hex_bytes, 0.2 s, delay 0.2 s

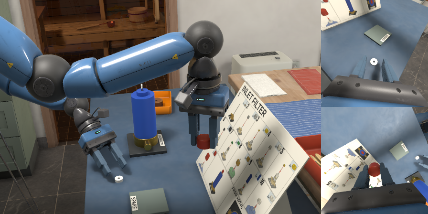R 72 458 782, 0 100 0, -93 0 37, 32. L -165 657 991, 52 62 -59, -76 0 -66, 44. Base. Camera 695, -2 43 90, 100 5 0

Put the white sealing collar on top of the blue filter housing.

8008008007FD800374B4E7EA7FF870800800800D9A800800800
